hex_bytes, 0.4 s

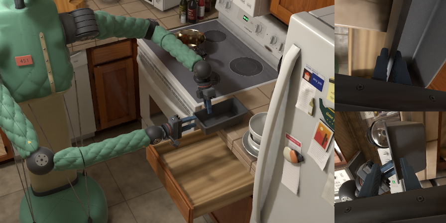R 126 1384 1576, 89 0 45, 0 100 0, 35. L 205 1402 1676, 17 93 -33, 42 -37 -83, 10. Camera 2368, 0 64 77, 100 0 0

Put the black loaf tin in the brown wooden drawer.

80880B8E5800800800AE57D57FE806800800800FFF
